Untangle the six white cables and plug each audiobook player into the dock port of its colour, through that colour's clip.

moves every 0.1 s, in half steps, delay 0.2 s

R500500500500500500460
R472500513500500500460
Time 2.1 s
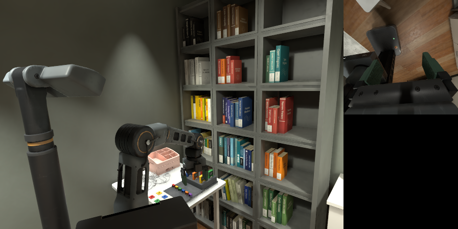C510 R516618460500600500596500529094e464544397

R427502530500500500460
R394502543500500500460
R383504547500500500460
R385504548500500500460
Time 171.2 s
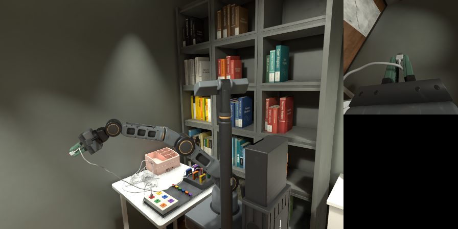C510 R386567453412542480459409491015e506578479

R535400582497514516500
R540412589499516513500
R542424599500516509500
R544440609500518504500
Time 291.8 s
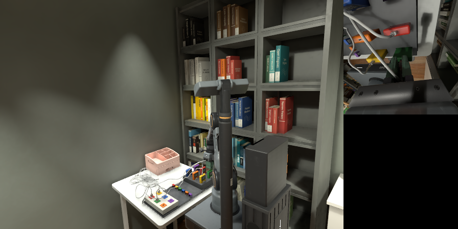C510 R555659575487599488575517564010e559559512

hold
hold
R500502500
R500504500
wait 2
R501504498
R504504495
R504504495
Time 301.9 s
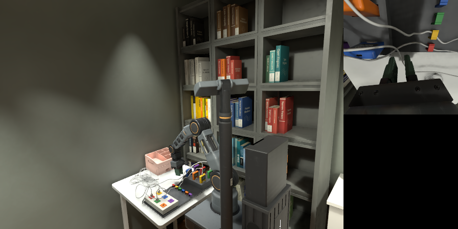C510 R501672579510599492436500423020e534570528

R500518500
hold
hold
R500498500500502500495
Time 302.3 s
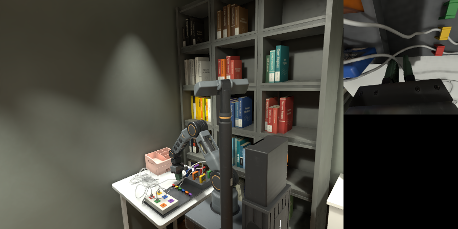C510 R500681580510599492433500426014e531574532

hold
R500500500500500500495
hold
hold
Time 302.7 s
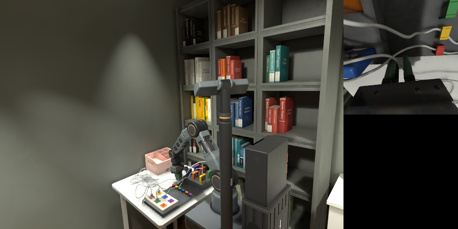C510 R500680580509599492432500427014e531574532

R500500500500500500497
hold
hold
hold
R500500500500500500497
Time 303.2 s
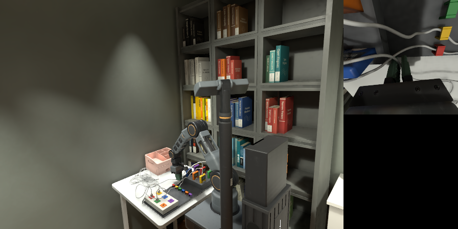C510 R500681580509599492432500426007e531574532

hold
hold
R500500500500500500504
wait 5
R495466497
R492434494
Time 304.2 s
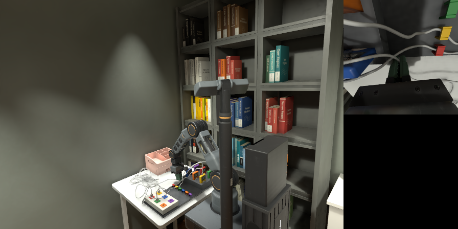C510 R500681580509599492432500426003e531574532

R488418492499492502500
R488422492499482502500
R489424490500468500500
R489430482502454501500
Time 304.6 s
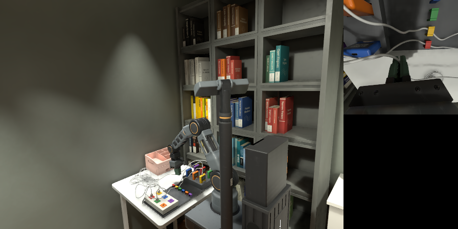C510 R498666579509599492437500423003e535569525

R490450460500446500500
R491470439499446502500
R492480428499446502500
R491484423499446502500
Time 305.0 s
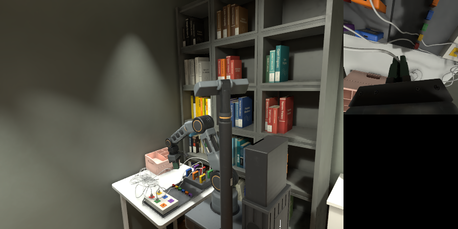C510 R496655573511599496463500407003e537565519

R491486423499446502500
R492486421499446502500
R495490425499446502500
R501498428499446502500
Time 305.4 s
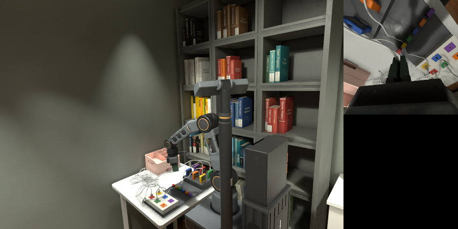C510 R495652557510600500502500400003e542560508

R517514435499446502500
R532532444497446501500
R540544452497446501500
R537548462499446502500
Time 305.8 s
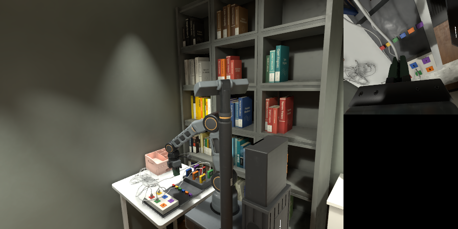C510 R497653542508600504540500408003e549558499

R525554489499448502500
R510562516497454501500
R504566535498470499500
R504562539
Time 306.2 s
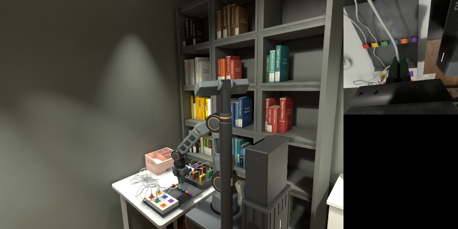C510 R503664537505600505571500430003e552557496

R510546540499496502500
R516530541498496504500
R524518540498494504500
R523514537497496503500
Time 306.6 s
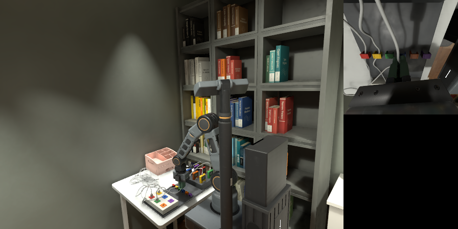C510 R504675545504600504578500437003e543560506

R514508522497498501500
R505502509
hold
R500500500
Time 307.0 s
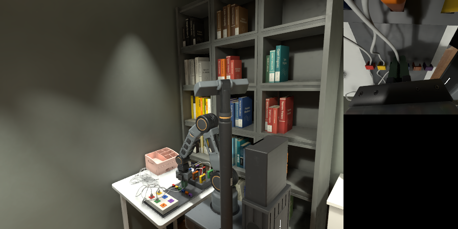C510 R508678551502600503580500440003e542561511

hold
hold
R500500504500492500500
R501502507499484502500
R500504509499480502500
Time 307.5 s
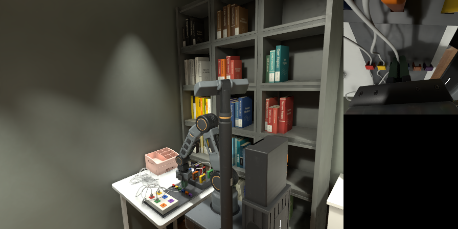C510 R508678551502600503580500440003e542561511

R498504508500482500500
R497510505
R499518502500496500500
R500522500
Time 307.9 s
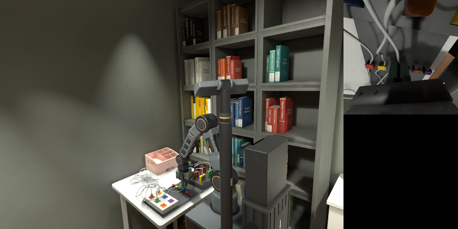C510 R508679553502600503587500451003e541561512

R501522498500504500500
R500520496500514500500
R500516496500520500500
R499508497500514500500
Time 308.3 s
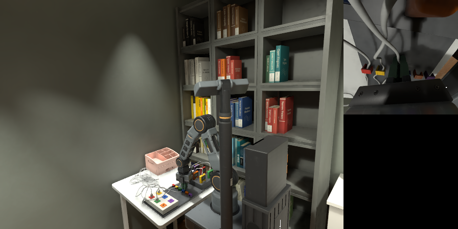C510 R508683553502600503586500449003e539563515

hold
hold
hold
R497502501500504500500
R497500503500508500500
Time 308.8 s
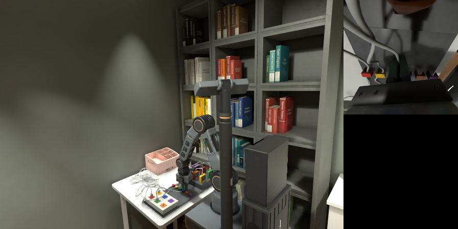C510 R508684553502600502582500443003e538563516

R493500506500514500500
R490500507500518500500
R490500508500520500500
R490500507500518500500
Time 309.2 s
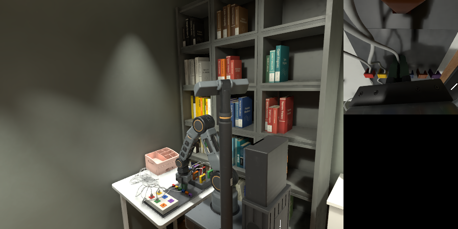C510 R507684553502600502577500437003e538564516

R496500505
R499500502500504500500
hold
hold
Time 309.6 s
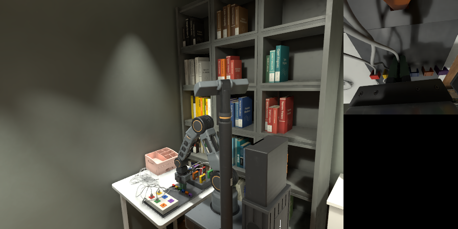C510 R505684554502600502571500429003e537564517

R495500506500508500500
R492500512500514500500
R493502510500512500500
hold
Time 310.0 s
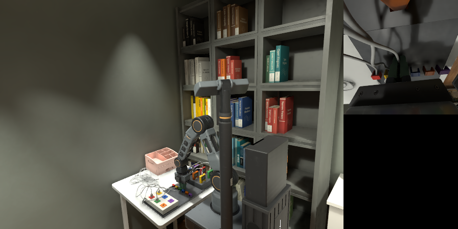C510 R505684555502600502568500427003e536564517

R500500500
hold
hold
R500500500500500500514
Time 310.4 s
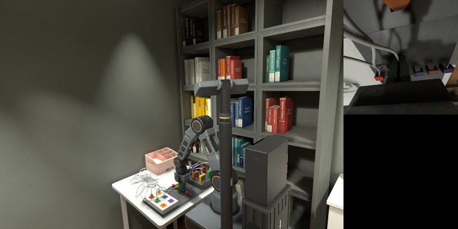C510 R504684556502600501565500424003e536565518

hold
hold
hold
hold
hold
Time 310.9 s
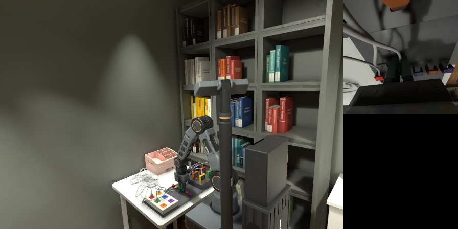C510 R504684556502600501565500424014e536565518

hold
R496460498
R492420494500500500507
R482400487
R473404487500496500500
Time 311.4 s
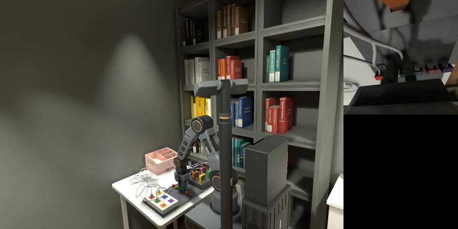C510 R504681556502600501565500424017e537564516

R462406500500480500500
R452410518500458500500
R438436533498430499500
R425466542498408499500
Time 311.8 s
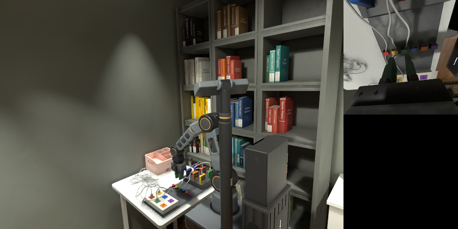C510 R499661554501600502569501428024e545559505

R419490546498398499500
R416498549498398499500
R415500551500398500500
R415502551499398502500
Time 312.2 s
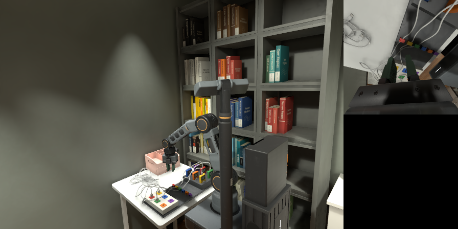C510 R484652562501600502598500479024e539561510

R416502549497398501500
R416504547498396499500
R425516542500396500500
R439534536500398500500
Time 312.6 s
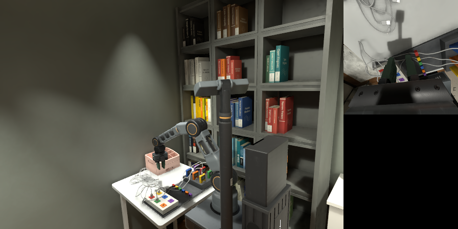C510 R467652572500600501587500550024e526570520

R457560526500398500500
R469582519500398500500
R477590511500402500500
R480588510500414500500
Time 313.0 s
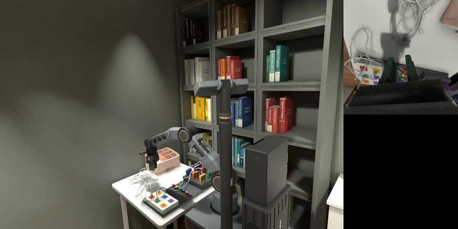C510 R454658579500600500531500595024e515581528

R485574508502446501500
R490558508
R493534506
R497516503500500500500
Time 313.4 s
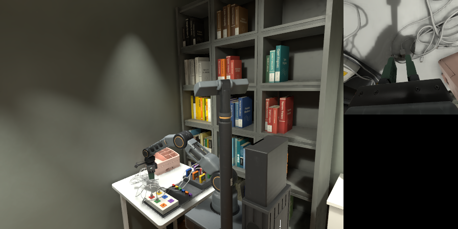C510 R449676581501600500473500596024e509591533

hold
hold
hold
R503520499
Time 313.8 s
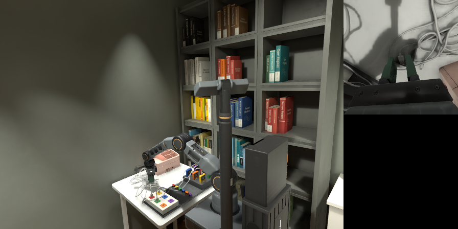C510 R448681582500600500471500596024e507594534

R504540500
R504544500
R502530501
R500516500
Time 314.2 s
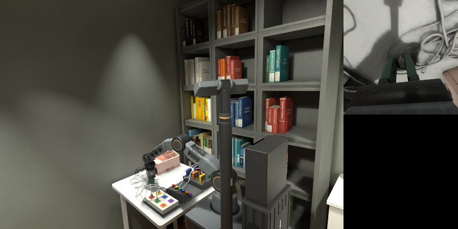C510 R449686582500600500472500596024e507595535

hold
hold
R501512498499500502497
R501504498
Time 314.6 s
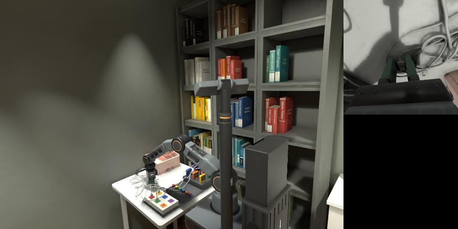C510 R449687582501600500472500596024e506597535

R500496500
R500494500
hold
hold
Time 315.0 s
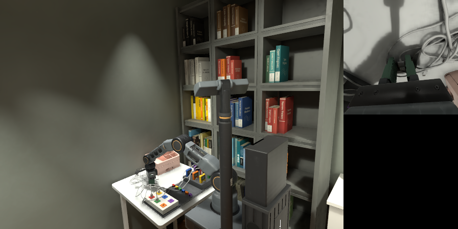C510 R449687582500600500472501596021e506597535

hold
hold
hold
R500502500496500514500
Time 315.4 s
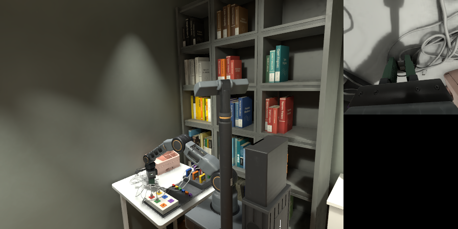C510 R449687582500600500472500596021e506596535

R501502498492500527500
R504502500491500533500
R502502501491500533500
R502506501491500533500
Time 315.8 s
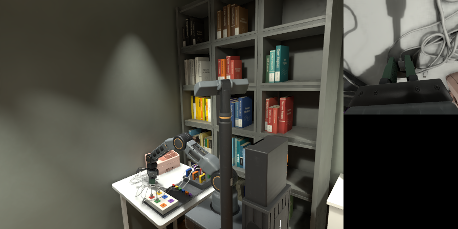C510 R449687582488599496472500596021e509594536

R502508501490500531500
R502510501494500522500
R500510500498500508500
R500512500
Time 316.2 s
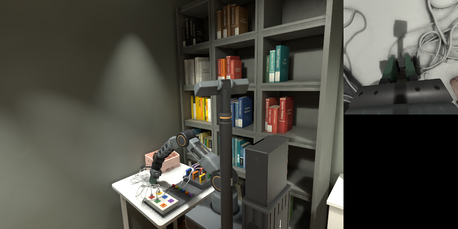C510 R449686582466593489472500596022e514590538

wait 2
R500506500
R498500499
R496500500
R491500500
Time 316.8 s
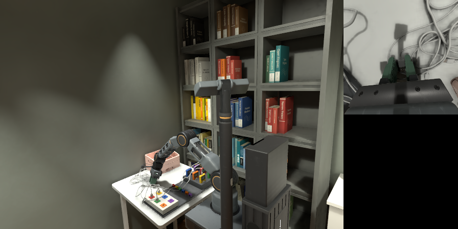C510 R449686582464593489472500596021e515590538

R493506501
R497510501
R500508500
hold
